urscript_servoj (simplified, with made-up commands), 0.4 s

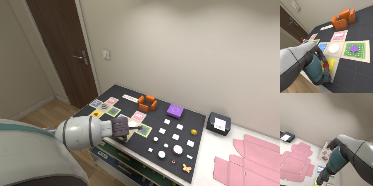R joints 80 70 -32 111 -107 94 -150, 632 -441 534, 0 0 -100, 100 0 0, 119, tips 21 -14 152, 30 130 154, 6 130 155. L joints 2 58 -15 126 11 -89 92, 462 449 17, 0 1 -100, -59 -81 -1, 12, tips 24 -34 134, 26 -77 136, 8 -56 79. Torso joints 532. Base. Head 39 37. Camera 141 55 723, 62 51 -60, 63 -77 0
right: servoj([1.4040, 1.2205, -0.5546, 1.9304, -1.8668, 1.6490, -2.6174])
right: rq_move(0)
right: set_thumb([0.021, -0.014, 0.152])
right: set_index([0.030, 0.130, 0.154])
right: set_middle([0.006, 0.130, 0.155])
left: servoj([0.0407, 1.0171, -0.2648, 2.1945, 0.1887, -1.5474, 1.6144])
left: rq_move(229)
left: set_thumb([0.024, -0.034, 0.134])
left: set_index([0.026, -0.077, 0.136])
left: set_middle([0.008, -0.056, 0.079])
set_torso([0.532])
set_base([0.000, 0.000, 0.0000])
set_head([0.6869, 0.6472])

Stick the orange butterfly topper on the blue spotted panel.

left: servoj([0.0384, 1.0192, -0.2605, 2.2110, 0.1916, -1.5624, 1.6160])
left: rq_move(213)
left: set_thumb([0.024, -0.030, 0.133])
left: set_index([0.025, -0.084, 0.135])
left: set_middle([0.008, -0.055, 0.087])
set_base([0.000, 0.000, -0.0001])
